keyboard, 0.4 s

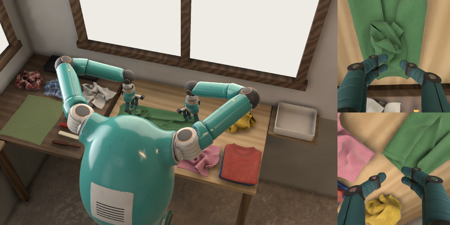R 81 1548 1305, 0 100 0, -54 0 84, 30, tips 0 -24 146, 12 23 147, -12 23 147. L -233 1573 1413, 0 100 0, -38 0 -93, 23, tips 0 21 146, 12 -19 147, -12 -20 147. Base. Camera 2407, -2 75 66, 100 2 0

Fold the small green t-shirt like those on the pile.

L> a2 r8 s6
